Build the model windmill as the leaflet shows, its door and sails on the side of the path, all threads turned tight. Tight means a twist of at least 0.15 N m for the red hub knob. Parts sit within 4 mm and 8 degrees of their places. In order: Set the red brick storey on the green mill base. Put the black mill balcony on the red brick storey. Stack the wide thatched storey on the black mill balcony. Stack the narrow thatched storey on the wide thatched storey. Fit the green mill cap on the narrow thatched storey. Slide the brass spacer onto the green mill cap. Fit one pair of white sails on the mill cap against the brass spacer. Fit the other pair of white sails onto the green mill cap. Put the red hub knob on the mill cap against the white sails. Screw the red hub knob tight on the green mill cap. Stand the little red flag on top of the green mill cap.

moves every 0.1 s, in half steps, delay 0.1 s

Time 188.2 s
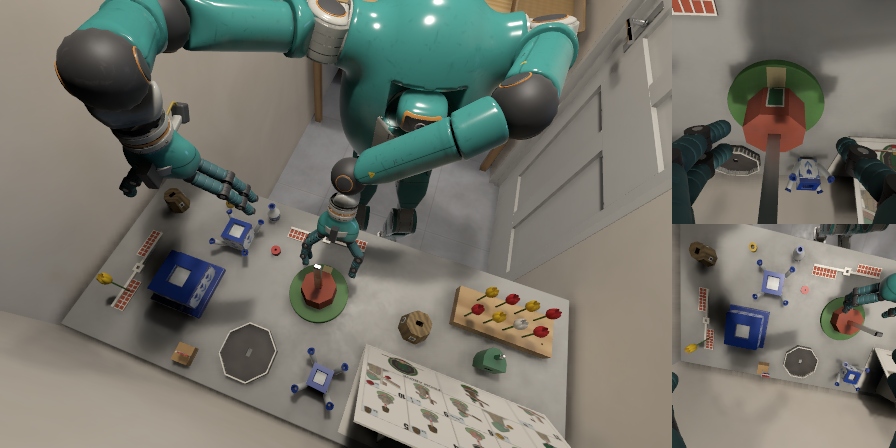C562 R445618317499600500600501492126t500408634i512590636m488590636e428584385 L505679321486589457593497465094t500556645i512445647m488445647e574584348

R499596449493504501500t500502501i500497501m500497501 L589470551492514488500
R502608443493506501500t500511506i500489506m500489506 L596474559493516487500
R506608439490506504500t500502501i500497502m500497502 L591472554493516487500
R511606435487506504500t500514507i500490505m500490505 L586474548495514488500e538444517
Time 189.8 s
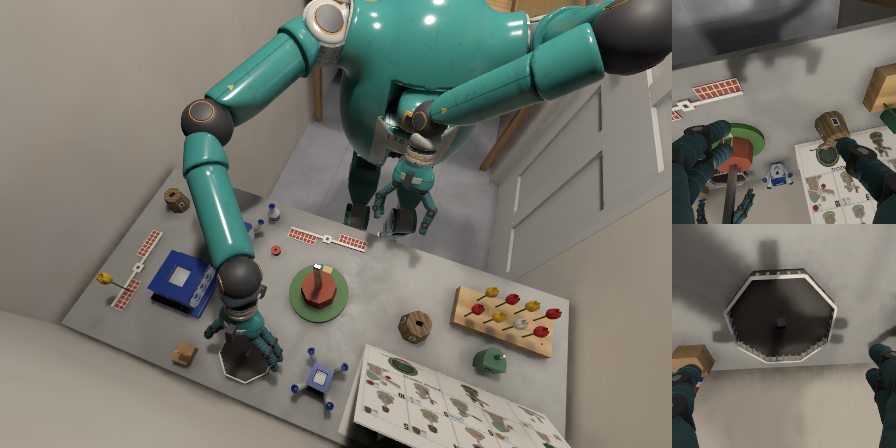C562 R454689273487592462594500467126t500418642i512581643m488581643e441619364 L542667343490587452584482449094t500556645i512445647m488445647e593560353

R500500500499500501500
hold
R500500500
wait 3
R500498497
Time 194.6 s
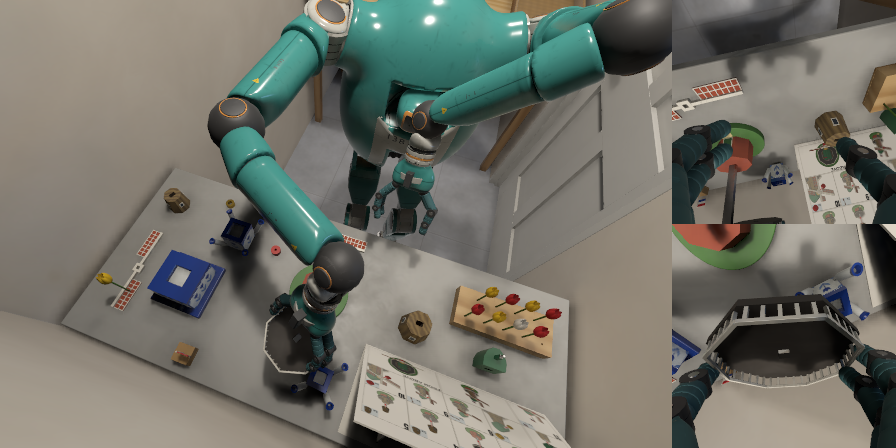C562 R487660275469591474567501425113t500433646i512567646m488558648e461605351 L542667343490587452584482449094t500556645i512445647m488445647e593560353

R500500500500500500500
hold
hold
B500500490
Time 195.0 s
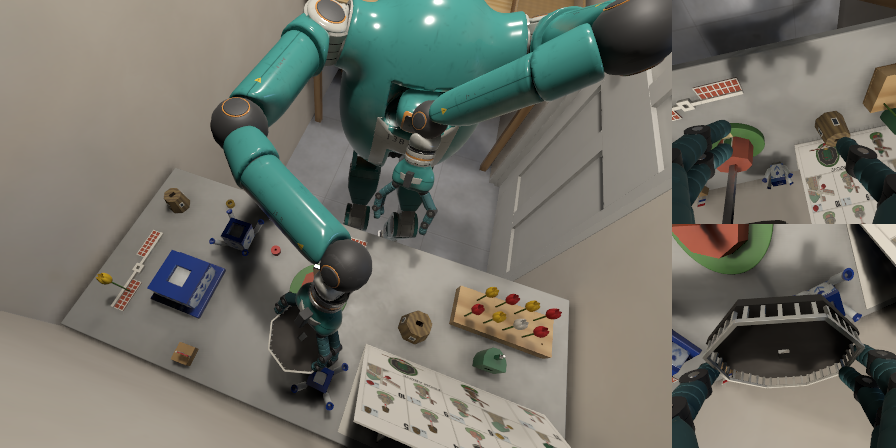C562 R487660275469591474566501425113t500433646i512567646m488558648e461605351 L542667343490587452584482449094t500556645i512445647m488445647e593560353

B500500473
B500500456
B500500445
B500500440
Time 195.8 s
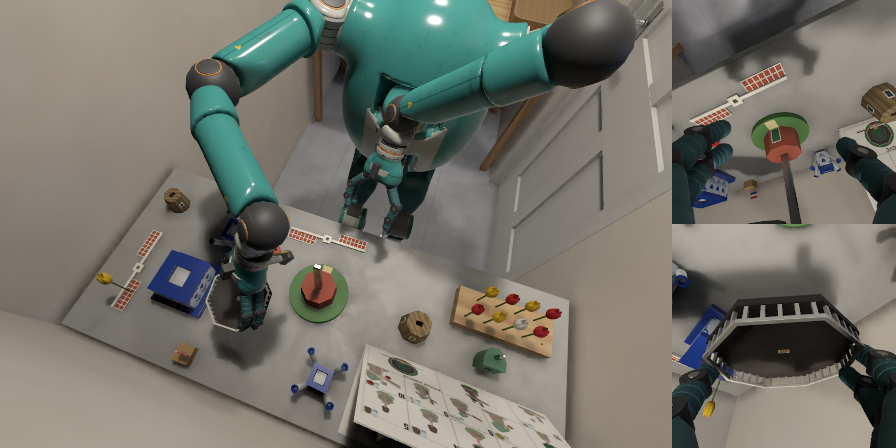C562 R452660297464591482546501411113t500433646i512567646m488558648e444605377 L521667348478587456569482430094t500556645i512445647m488445647e573560345

hold
hold
hold
hold
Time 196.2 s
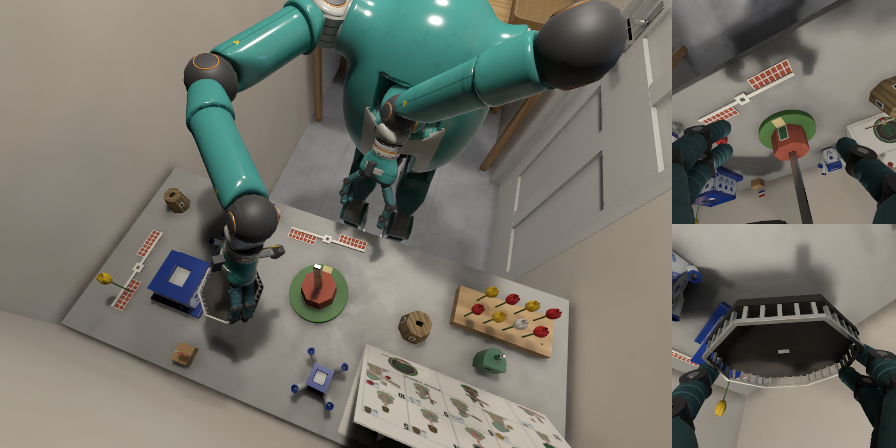C562 R451660298464591482545501411113t500433646i512567646m488558648e445605377 L521667349478587456568482429094t500556645i512445647m488445647e573560345

R497498500500498500500
R493488496504488496500
R488474490507476493500
R483464491510464490500
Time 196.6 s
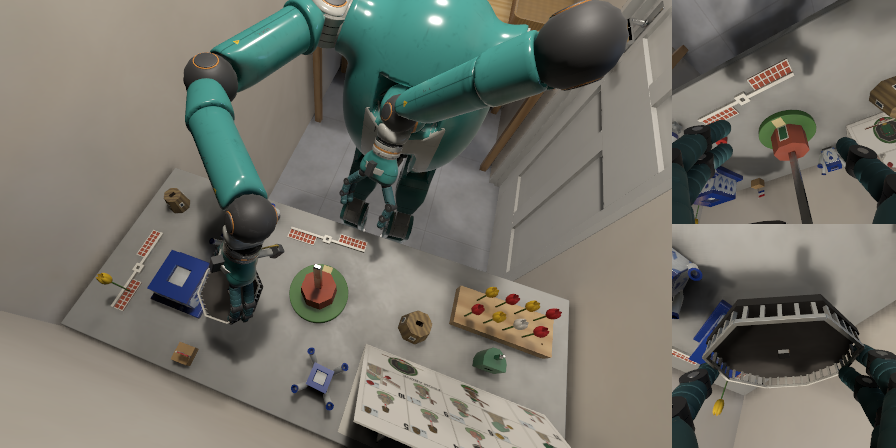C562 R449658297466592482551502414113t500433646i512567646m488558648e444603378 L521667349478587456568482429094t500556645i512445647m488445647e573560345

R483462497512456489500
R488458508510450488500i500477504m500498500
R498456518509446486500
R506458530508444488500
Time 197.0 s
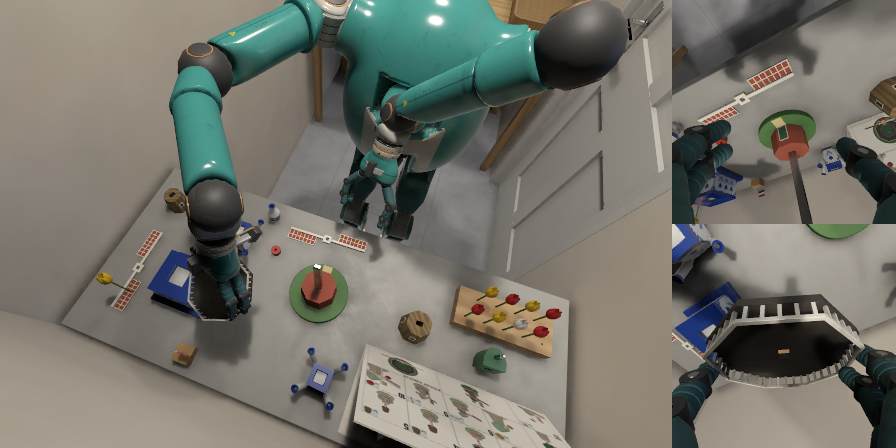C562 R447650297481596481577502436113t500433646i512567646m488558648e440600382 L521667349478587456568482429094t500556645i512445647m488445647e573560345

R516460537506444489500
R522464545503444489500
R528466551502444487500e464488544
R533470556499444487500e466490545
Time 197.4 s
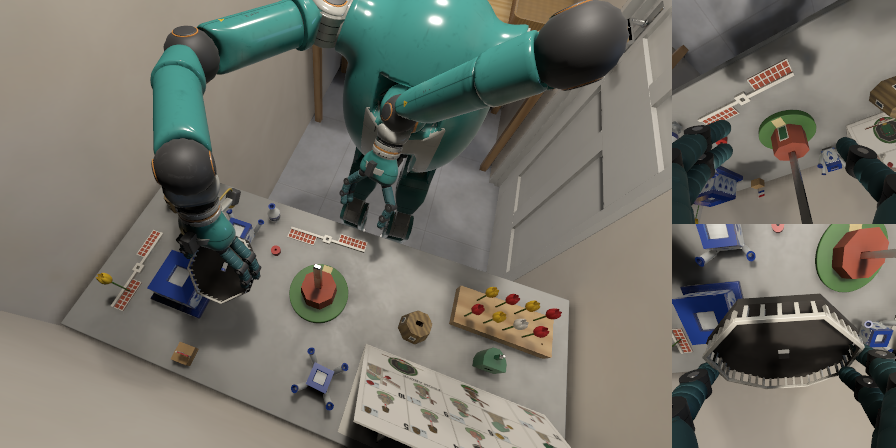C562 R452641308501598480598495479113t500433646i512567646m488558648e433598390 L521667349478587456568482429094t500556645i512445647m488445647e573561345

R538472558496444487500e469496546
R542476560493444487500
R545484560493446487500
R549486558491446487500
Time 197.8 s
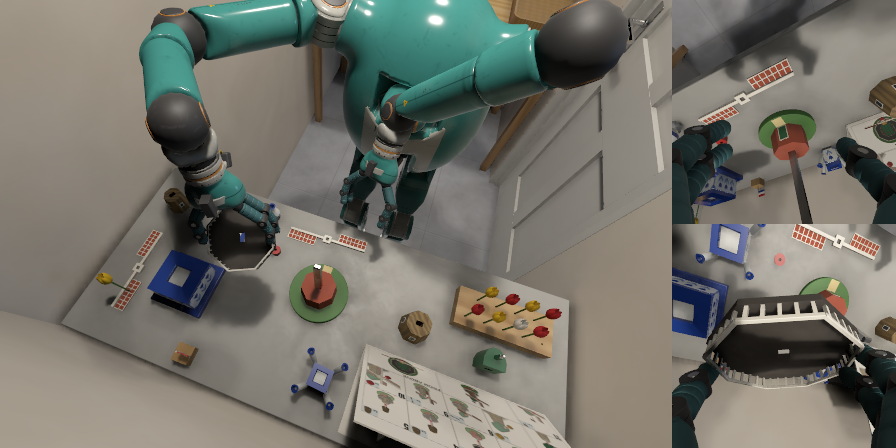C562 R461636319516596479598487516113t500433646i512567646m488558648e426598400 L521667349478587456568482429094t500556645i512445647m488445647e573560345

R552490558488446487500
R553496554485446487500
R555502550484446485500
R555510544482448487500e486518529
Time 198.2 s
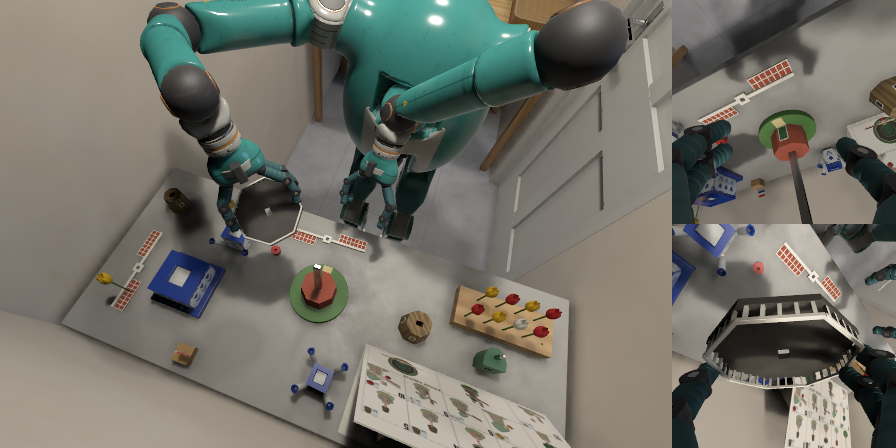C562 R472634331534592480581482556113t500433646i512567646m488558648e422602409 L521667349478587456568482429094t500556645i512445647m488445647e573560345

R552516536481450488500
R549520526479454487500
R545526519481460488500
R538526511481466491500
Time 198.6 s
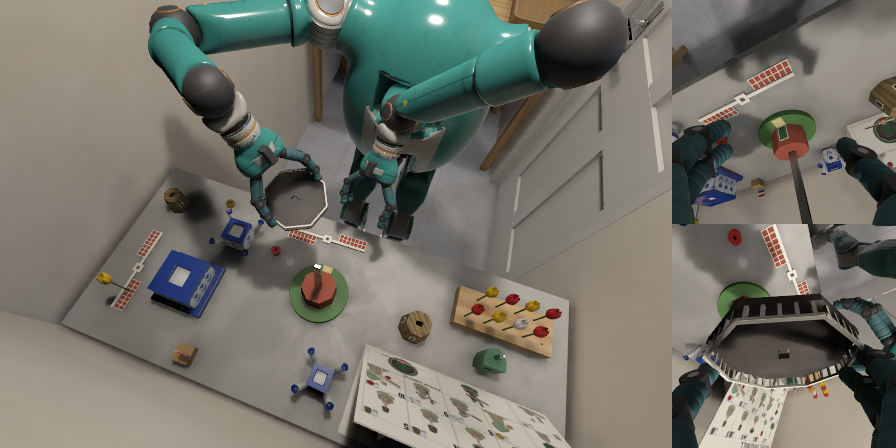C562 R485638339551584482551488585113t500433646i512567646m488558648e420608412 L521668349478587456568482429094t500556645i512445647m488445647e573560345

R532526503483472491500
R527526500485478492500
R521520497489482494500
R511512498494490497500
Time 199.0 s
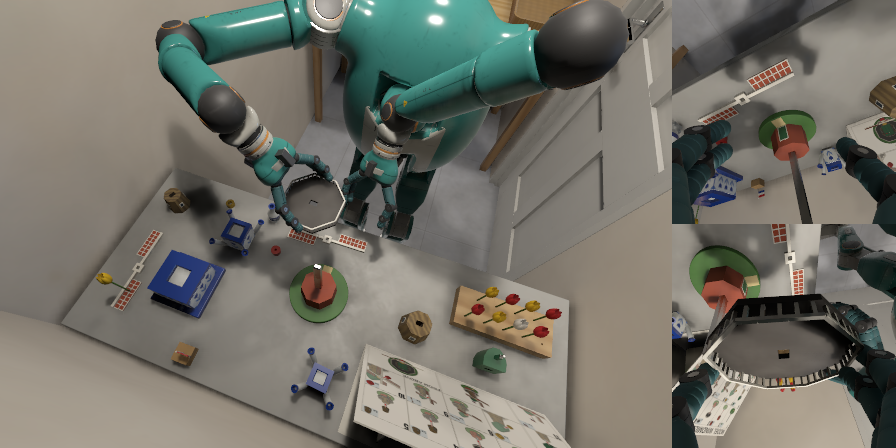C562 R491643339558579482536495593113t500433646i512567646m488558648e420614412 L521667349478587456568482429094t500556645i512445647m488445647e573560345

hold
R500500500i500476503m500499500
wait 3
R500500500
hold
R501500501
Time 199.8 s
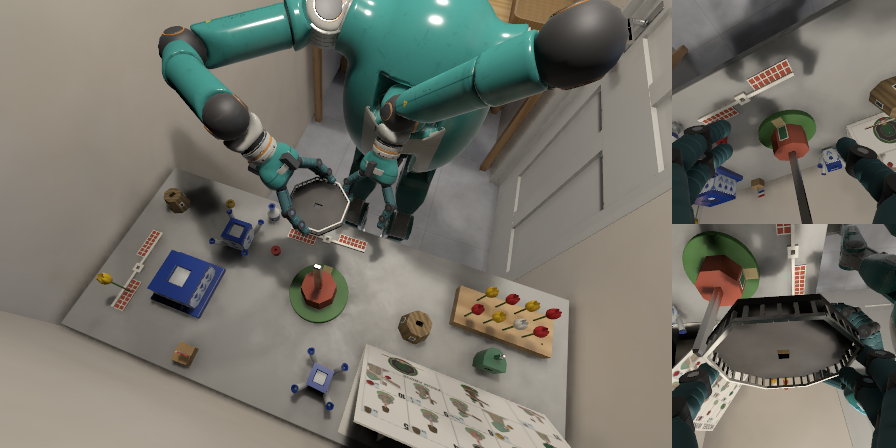C562 R492644339559579483533496594113t500433646i512567646m488558648e420615412 L521667349478587456568482429094t500556645i512445647m488445647e573560345

hold
hold
hold
R499502479
R500504456499500501500e513500464
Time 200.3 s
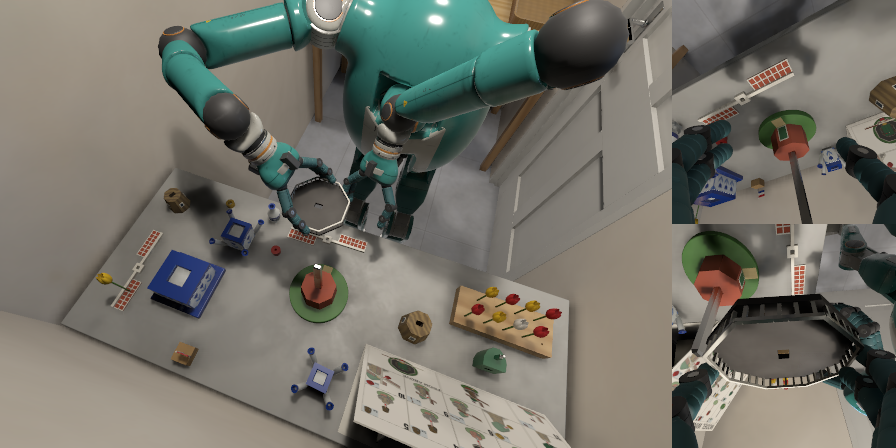C562 R492644338559579482533496594113t500433646i512567646m488558648e421615410 L521667349478587456568482429094t500556645i512445647m488445647e573560345

R502506438e523502448
R503506427500500503500e531506439
R503502424500500503500e536502439
R503510429e536504442
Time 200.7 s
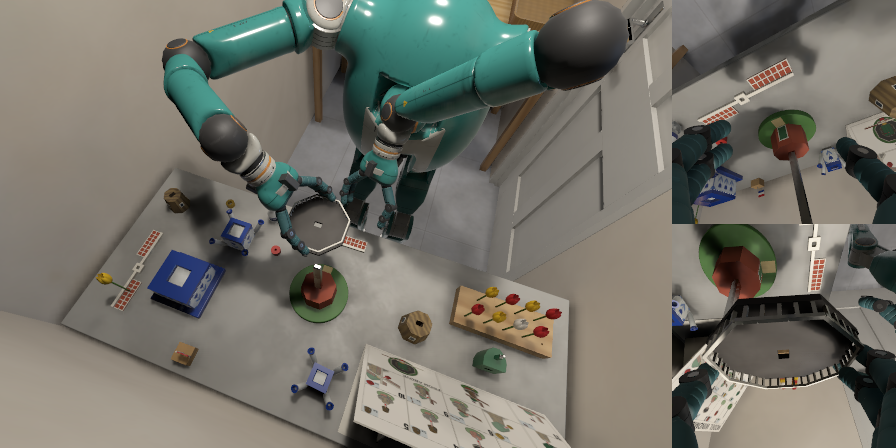C562 R493645324558579483533497594113t500433646i512567646m488558648e427616398 L521667349478587456568482429094t500556645i512445647m488445647e573560345

R501504436500500503500
R502506446
R502502458
R501504472
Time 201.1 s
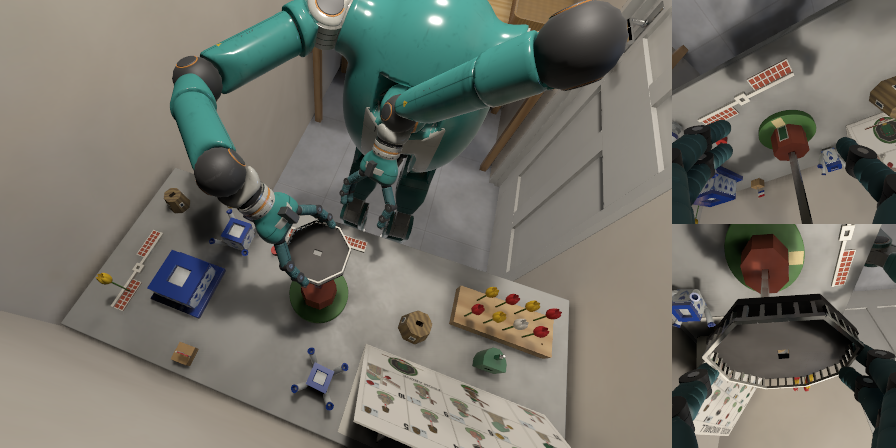C562 R493647311557580483532496595113t500433646i512567646m488558648e434616388 L521667349478587456568482429094t500556645i512445647m488445647e573560345

R501508486
R499514496
R499518499
R500518500
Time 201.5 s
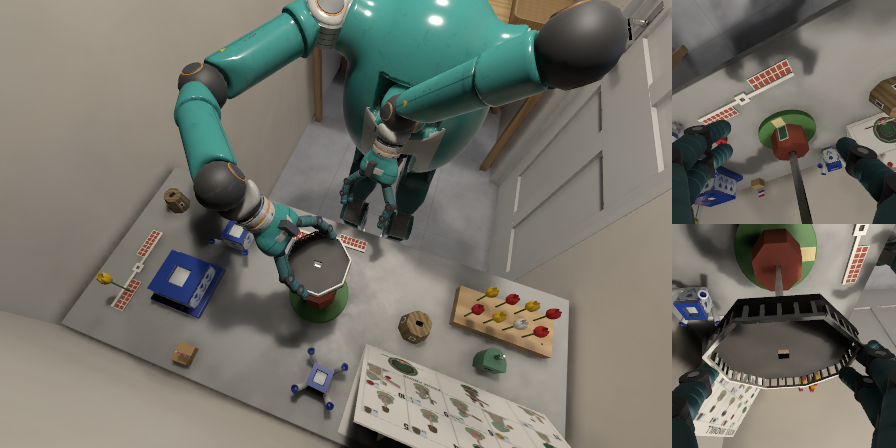C562 R493649309557580483533497594113t500433646i512567646m488558648e435618387 L521667349478587456568482429094t500556645i512445647m488445647e573560345

R500516500
R500514500
R500510500
hold
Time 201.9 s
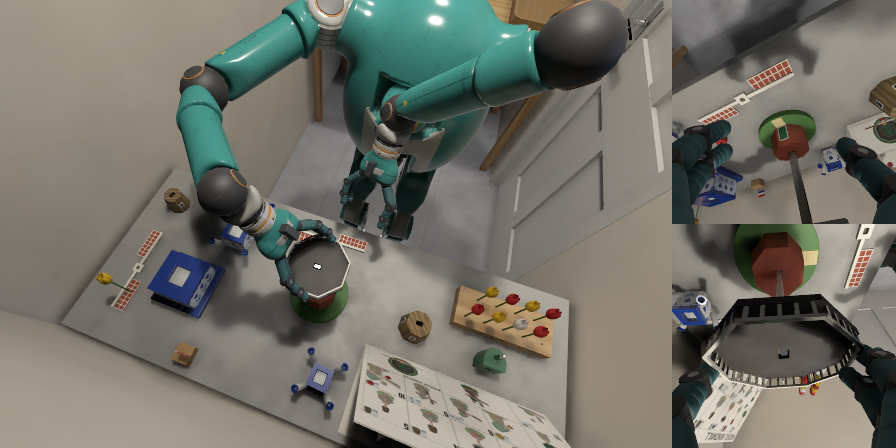C562 R493653308557580483533497594113t500433646i512567646m488558648e435619387 L521667349478587456568482429094t500556645i512445647m488445647e573560345

hold
hold
R500524500
R500552500
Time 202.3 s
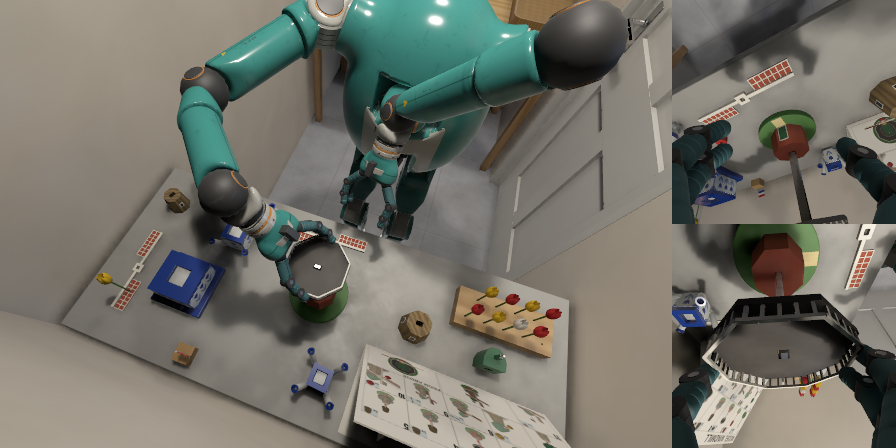C562 R493654308557580483533497594113t500433646i512567646m488558648e435620388 L521667349478587456568482429094t500556645i512445647m488445647e573560345

R499576499e500532506
R499584499e501534507
R500584500
R500576500
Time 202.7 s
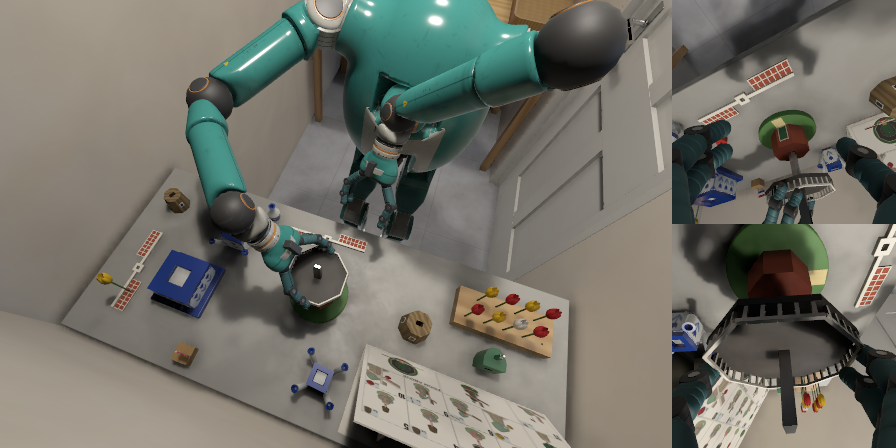C562 R493672309557580483533497594113t500433646i512567646m488558648e435628389 L521667349478587456568482429094t500556645i512445647m488445647e573560345

R499566499
R499552499
R500538500499502501500
R499526499
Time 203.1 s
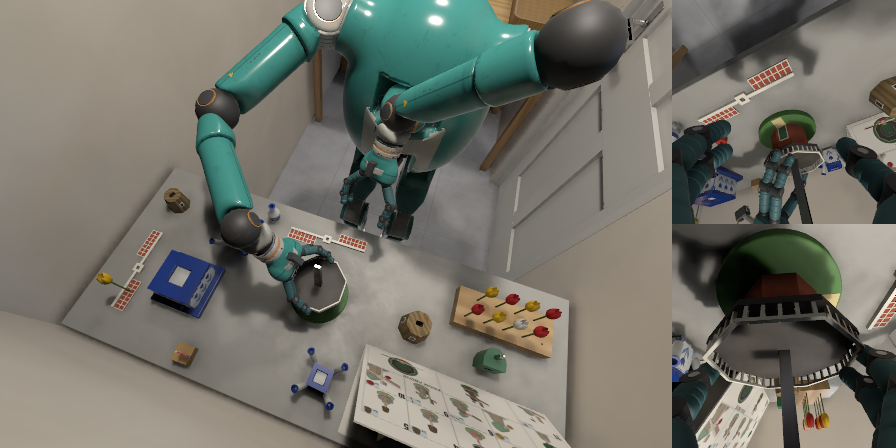C562 R493685309557580482533497594113t500433646i512567646m488558648e437635390 L521667349478587456568482429094t500556645i512445647m488445647e573560345

R499514499
hold
hold
Rt500507502i500488503m500499500 L514492476503498500500
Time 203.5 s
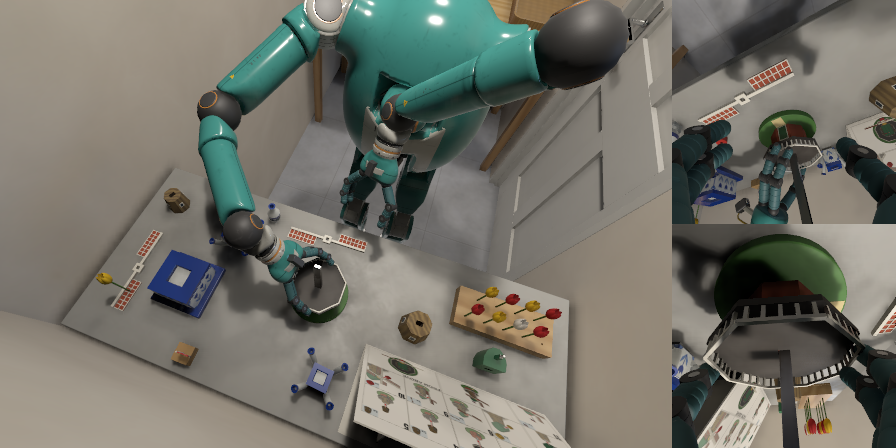C562 R493685309557580482533497594113t500433646i512567646m488559648e437635390 L521667348478587456568482429094t500556645i512445647m488445647e573560345

R497500500t500499500i500500501m500500501 L527484453504494502500
Rt500498500i500501500m500502500 L541478432507488502500
R497496500t500497500i500502500m500503500 L550472418510484502500
R489484502t500497500i500503500m500504500 L557470403514478503500
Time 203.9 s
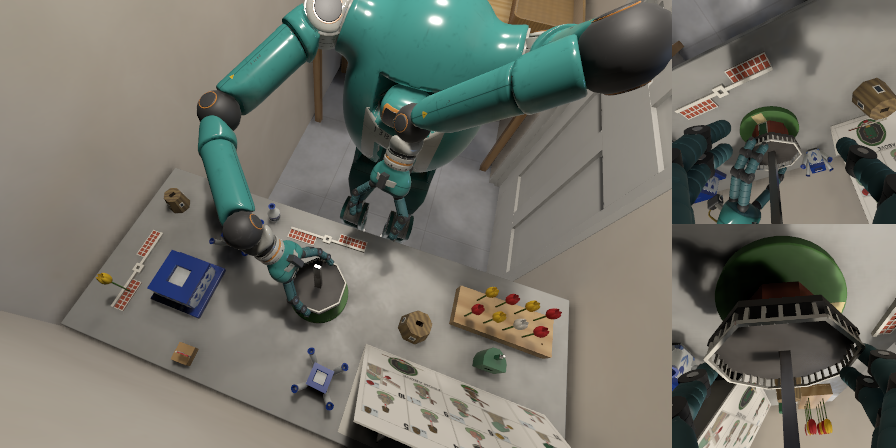C562 R492685309557580482533497594119t500430646i512571646m488561648e437635390 L530662333480589460576488436094t500556645i512445647m488445647e589558340

R480470505t500494500i500506500m500511500 L563472395518470505500e609494486
R470456509t500496500m500511500 L569476392521462505500e598502491
R467444512503500500500i500500501m500508499 L573480394521458505500
R488432505506510503500e484454504 L576486397521458502500
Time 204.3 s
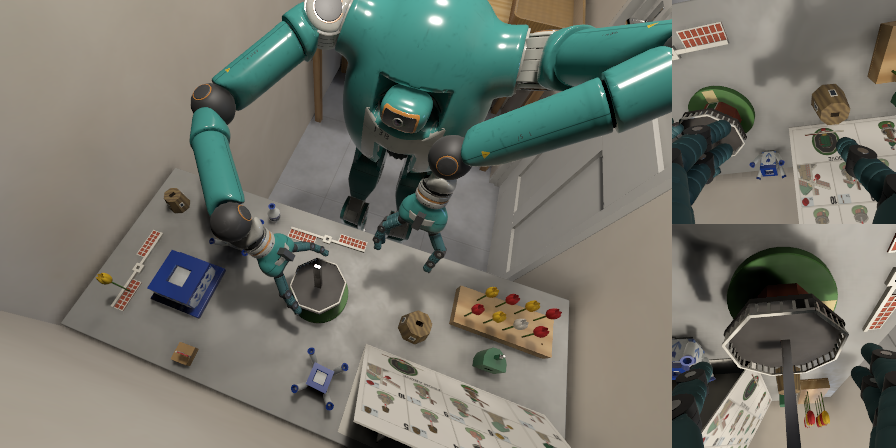C562 R486676310556581483534497594126t500425646i512576646m488572648e433631392 L544657312485594469589499455094t500556645i512445647m488445647e612559337

R524426494507522507500 L580490398520460501500
R566442483508528509500 L583488401517464501500
R599466474508530509500 L583488407514470501500
R614484467507532510500 L575484414510476499500e534522496
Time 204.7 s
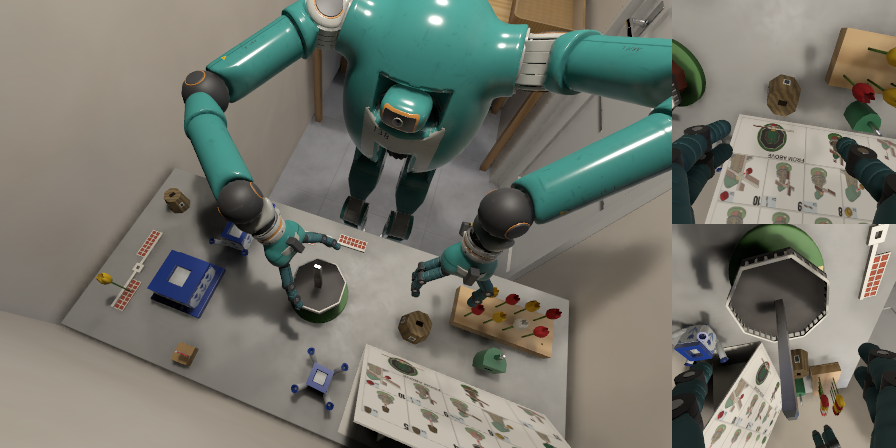C562 R502664306546585476554494584126t500425646i512574647m488573647e436622386 L564655289492598480599505484094t500556645i512445647m488445647e626566335

R616496466505534509500 L569482422506482497500e521516497
R614506467505536506500 L559484431503490497500e517514498
R613514466505536506500 L552486441501496499500e516516496
R610520463504536507500 L540486452e511512498
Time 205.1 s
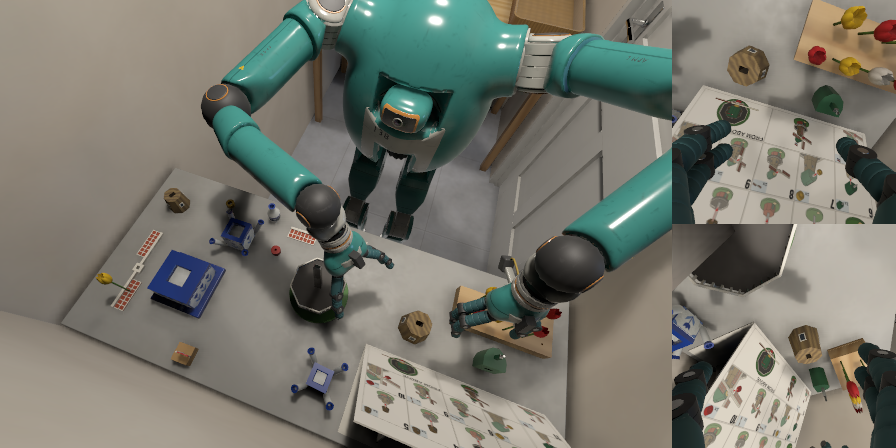C562 R524665299535588470572495569126t500425646i512574647m488573647e453618372 L575651275494598482599504490094t500556645i512445647m488445647e630570334

R605528466503536509500 L531492463e506510497
R593532468501534507500 L516492479
R582534470500530503500
R566540474500526503500
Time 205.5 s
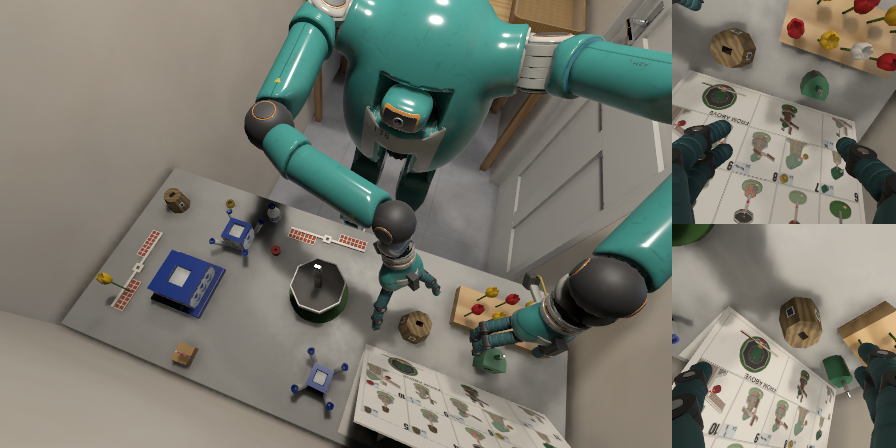C562 R544672292523591464587498549126t500425646i512574647m488573647e475618362 L579650270494598482599504490094t500556645i512445647m488445647e631571333

R552540476498522504500
R536538483497516503500
R522536491499512501500 L500500500
R509522497
